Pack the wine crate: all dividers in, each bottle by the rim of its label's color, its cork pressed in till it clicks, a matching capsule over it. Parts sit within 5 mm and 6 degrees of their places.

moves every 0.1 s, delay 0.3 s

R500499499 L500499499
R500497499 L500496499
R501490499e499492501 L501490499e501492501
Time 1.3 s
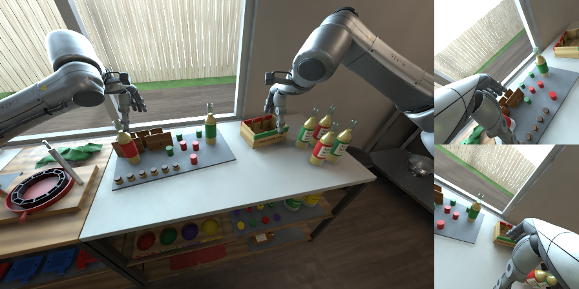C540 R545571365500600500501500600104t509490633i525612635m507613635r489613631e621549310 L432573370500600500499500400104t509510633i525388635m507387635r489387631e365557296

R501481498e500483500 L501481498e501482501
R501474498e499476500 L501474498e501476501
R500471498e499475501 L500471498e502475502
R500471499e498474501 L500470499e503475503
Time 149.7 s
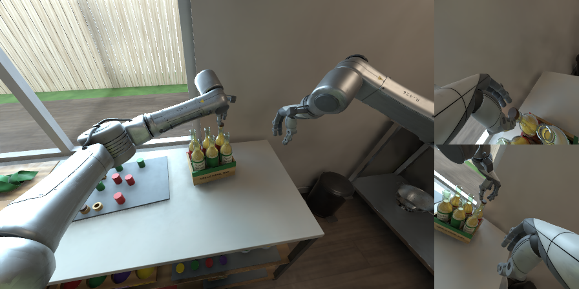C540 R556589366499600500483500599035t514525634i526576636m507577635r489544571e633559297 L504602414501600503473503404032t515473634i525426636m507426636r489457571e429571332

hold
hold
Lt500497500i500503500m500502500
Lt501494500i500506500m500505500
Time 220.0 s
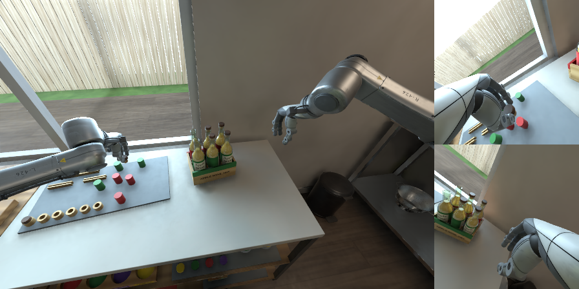C540 R556589366500600500483500599035t514525634i526576636m507577635r489544571e634559297 L408617371499600503524503403019t516466634i527432635m506431635r489453560e355571277

L550480523500508500500t501472489
L550480524500508500500t501472489
L550480524501508500500t501472489i496514495e536493539
L550480523501508499500t501472489e537492536
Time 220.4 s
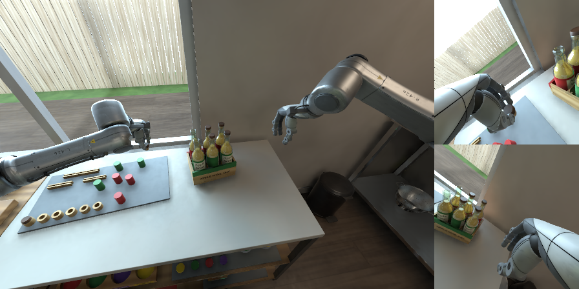C540 R556589366500600500483500599035t514525634i526576636m507577635r489544571e634559297 L426610380499600503515504401019t516466634i527432635m506431635r489453560e366574295

L550479523501508499500t501472489
L550480523501508500500t501472489
L548483522501509500500t501472489
L544489520501508499500t501472489
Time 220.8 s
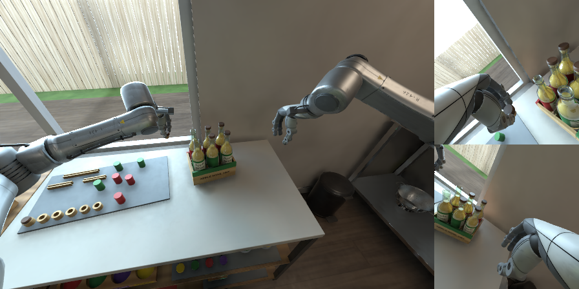C540 R556589366500600500483500599035t514525634i526576636m507577635r489544571e634559297 L449602392500600503502503400019t516466634i525431635m506431635r489453560e380572310

L530501514501505499500t501472489
L515511507t500472489
L503511501t500472489
Lt500472489
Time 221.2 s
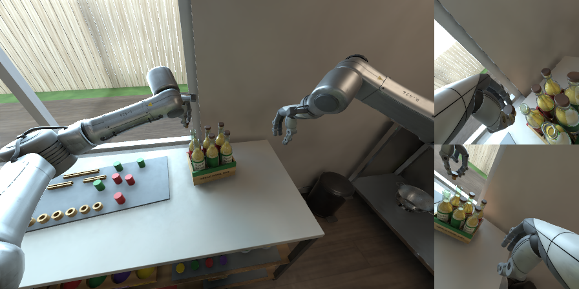C540 R556589366500600500483500599035t514525634i526576636m507577635r489544571e633559297 L469595401500600503490503401019t516466634i525431635m506431635r489453560e396569322

Lt500472489
L499500499t500472489
Lt500472489
L499503498t500472489
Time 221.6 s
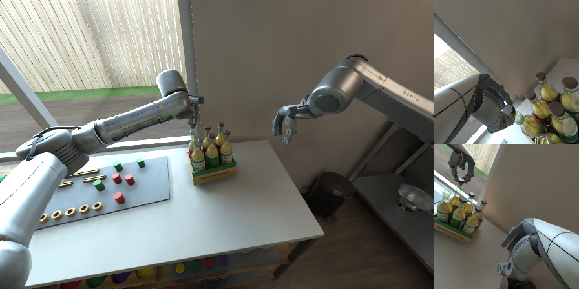C540 R556589366499600500483500599035t514525634i526576636m507577635r489544571e634559297 L473599403500600503488503401019t516466634i525431635m506431635r489453560e400571323

L499506497t499472489
Lt499472489
L499501498t499472489
L499501499t499472489
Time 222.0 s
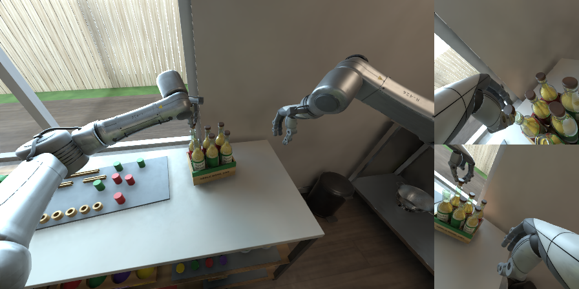C540 R556589366499600500483500599035t514525634i526576636m507577635r489544571e633559297 L473599403501600504488504401019t516466634i525431635m506431635r489453560e400572323

L499504499t499472489
L499505499t499472489
L499505498t499472489
Lt498472489
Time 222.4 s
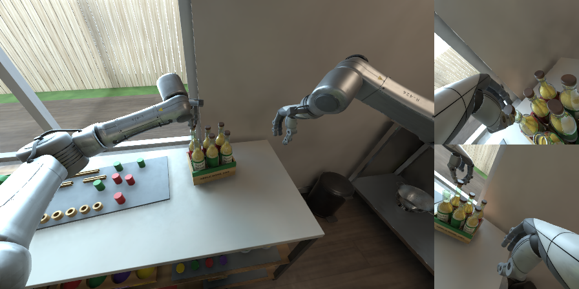C540 R556589366499600500483500599035t514525634i526576636m507577635r489544571e634559297 L473601403501600504488504401019t516466634i525431635m506431635r489453560e400573323

Lt498472489
Lt498472489
Lt498472489i498514495
Lt498472489
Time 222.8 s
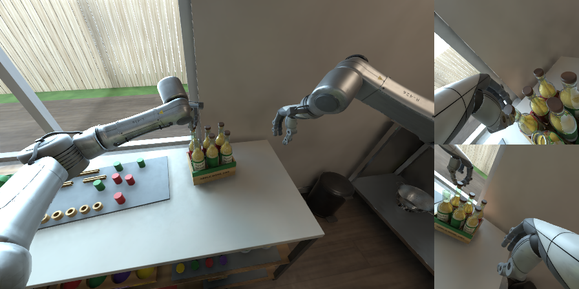C540 R556589366499600500483500599035t514525634i526576636m507577635r489544571e634559297 L473603403501600504488504401019t516466634i525431635m506431635r489453560e400574322

Lt498472489
L499500499t498473489
L498500499t497473489
Lt497473489
Lt497473489
Lt497473489m501514493
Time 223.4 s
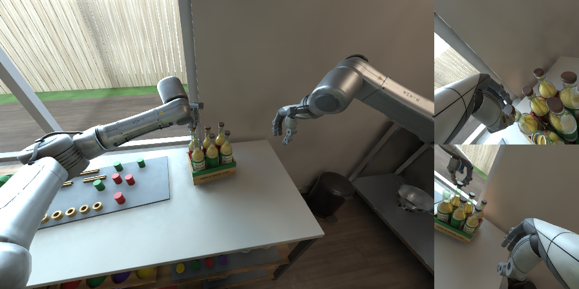C540 R556589366499600500483500599035t514525634i526576636m507577635r489544571e634559297 L473603403501600504488504401019t516466634i525431635m506431635r489453560e400574322

Lt497473489
L499501498t498486496i499507498m500507497
L499503498t500499500i500499500m499500500
L499505499t500501500m499500500
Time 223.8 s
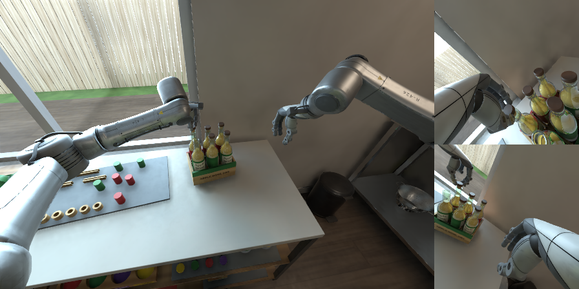C540 R556589366499600500483500599035t514525634i526576636m507577635r489544571e633559297 L472603403501600504488504401019t516467633i525432635m507432635r489453560e399574322

L500506499i500499500m499499500
L500505499i499499500
Lt500500499m500499500
Lt500503500i500497500m500497500
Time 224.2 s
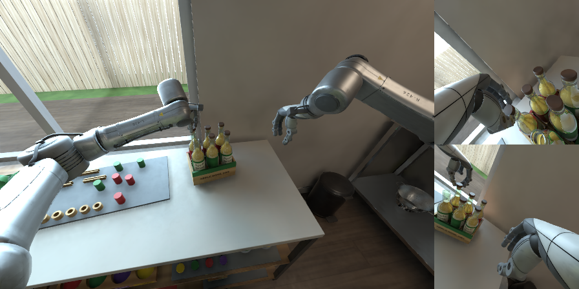C540 R556589366499600500483500599035t514525634i526576636m507577635r489544571e633559297 L472605403501600504488504401023t515469634i526430635m506430635r489453560e399575322

Li500497500m500496500
Lm500497500
Lm501499500r500502505
L499494499t500501500e501492503
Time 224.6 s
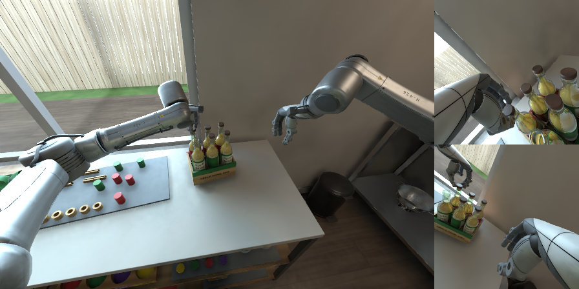C540 R556589366499600500483500599035t514525634i526576636m507577635r489544571e633559297 L472606403501600504488504401027t515471633i525428635m505428635r489453560e400576322

L499485500r500501506e501488504
L499480499i501500500r500501506e502489504
L498485497r500501505
L498493492r500502504
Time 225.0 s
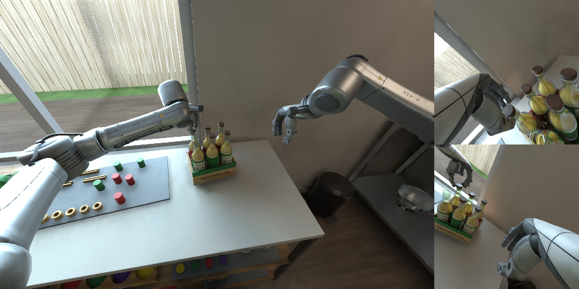C540 R556589366499600500483500599035t514525634i526576636m507577635r489544571e634559297 L473606403500600504488504401030t515472634i525426635m506426635r489455564e399575322

L497499484r500501502
L497504483
L498509490
L499514497
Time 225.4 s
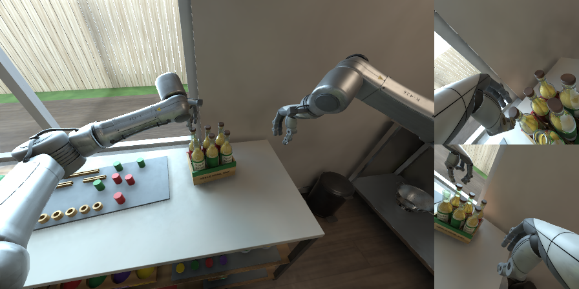C540 R556589366499600500483500599035t514525634i526576636m507577635r489544571e633559297 L472600401501600504488504401030t515472634i526426635m506426635r489457571e398572322

L500517499
L500515499
L499515498m501498501
L499508498i500498501
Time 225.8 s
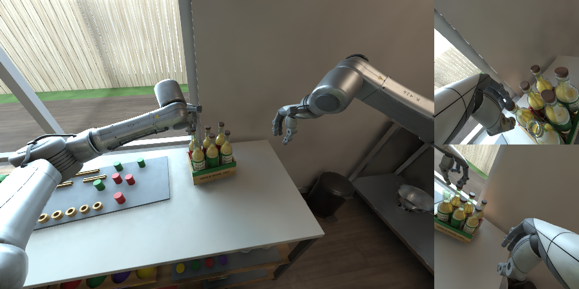C540 R556589366499600500483500599035t514525634i526576636m507577635r489544571e634559297 L472604398501600504488505401030t515472634i526427635m506427635r489457571e396574321

L499497499i500498502m501498502
L499489501
L500485504
L501488507t500500501i500501500
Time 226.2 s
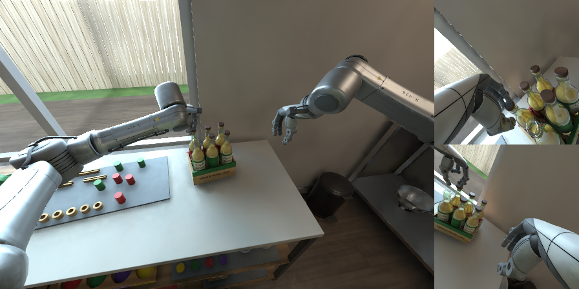C540 R556589366499600500483500599035t514525634i526576636m507577635r489544571e633559298 L472604399501600506488506401030t515472634i526426635m507426634r489457571e396576321

L501495511i500501499m500501499
L501503511
L500510506
L499514501
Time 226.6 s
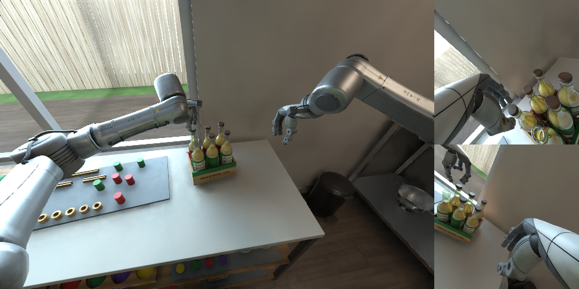C540 R556589366499600500483500599035t514525634i526576636m507577635r489544571e633559297 L472600401501600504488504401031t515473634i526425636m507425636r489457571e398572322

L499514499
L499511498e501503500
Le501499501
hold
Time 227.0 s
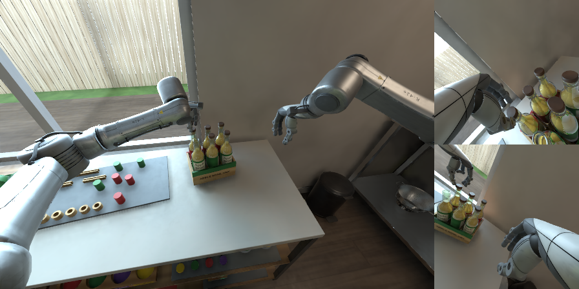C540 R556589366499600500483500599035t514525634i526576636m507577635r489544571e633559297 L472604403500600503488503401030t515472635i526426635m507426635r489457571e400574322

L500499499500500500500
hold
Lt501495500i500503500m500503500
L499499498t501494500i500505500m500505500
